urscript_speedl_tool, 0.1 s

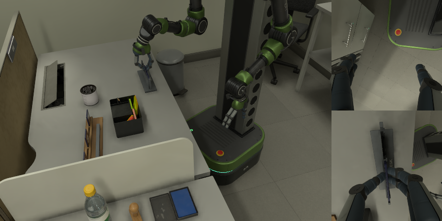R -146 811 1297, 7 100 2, 96 -7 27, 0, tips 0 -9 145, 12 8 146, -12 8 146. L 314 1044 1115, -14 98 -11, 78 17 60, 126, tips 0 75 145, 12 -74 147, -12 -74 147. Base. Camera 1649, -3 65 76, 100 5 0

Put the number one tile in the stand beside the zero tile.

speedl(in_tool([0.001, -0.002, 0.026, 0.00, 0.00, 0.00]), a=5) # right
rq_move(255) # right
set_thumb([0.000, 0.000, 0.000]) # right
set_index([0.000, 0.000, 0.000]) # right
set_middle([0.000, 0.000, 0.000]) # right
speedl(in_tool([0.000, 0.000, 0.000, 0.00, 0.00, 0.00]), a=5) # left
rq_move(0) # left
set_thumb([0.000, 0.000, 0.000]) # left
set_index([0.000, 0.000, 0.000]) # left
set_middle([0.000, 0.000, 0.000]) # left
set_base([0.000, 0.000, 0.00])
